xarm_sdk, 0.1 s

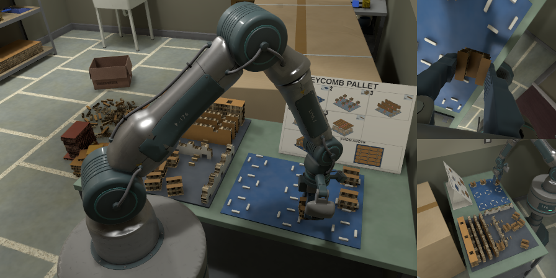R -104 -499 77, 1 0 -100, -74 67 -1, 54. Base. Camera -543 114 872, 69 -43 -58, -56 -83 -5
arm.set_servo_cartesian([-103.5, -499.3, 77.3, -179.7, 0.3, -131.9])
arm.set_gripper_position(506)
base.move(0.0, 0.0, 0.0)

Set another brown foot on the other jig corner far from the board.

arm.set_servo_cartesian([-148.6, -529.3, 69.1, -180.2, -0.1, -138.9])
arm.set_gripper_position(451)
